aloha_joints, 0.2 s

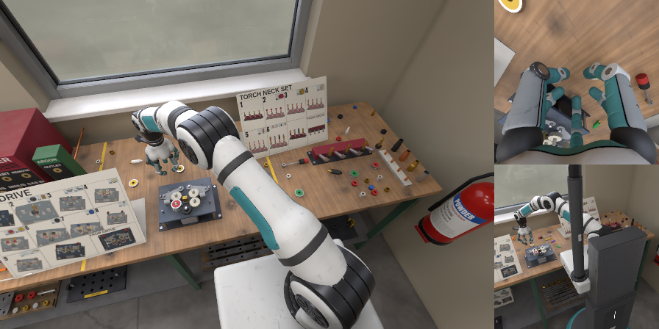R joints -31 61 62 0 58 125, 651 359 932, 0 0 -100, -6 -100 0, 46, tips 0 -31 146, 30 -10 147, 18 25 146, -18 25 147, -29 -10 147. Torso joints 763. Base. Camera 16 172 1701, 59 -14 -80, -23 -97 0
[-0.543, 1.059, 1.077, 0.006, 1.007, 2.173, 0.29, 0.000, -0.031, 0.146, 0.030, -0.010, 0.147, 0.018, 0.025, 0.146, -0.018, 0.025, 0.147, -0.029, -0.010, 0.147, 0.763, 0.000, 0.000, 0.000]

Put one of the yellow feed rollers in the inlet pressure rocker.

[-0.544, 1.059, 1.077, 0.005, 1.005, 2.174, 0.29, 0.000, -0.030, 0.146, 0.029, -0.010, 0.147, 0.018, 0.025, 0.146, -0.018, 0.025, 0.147, -0.029, -0.010, 0.147, 0.763, 0.000, 0.002, 0.000]
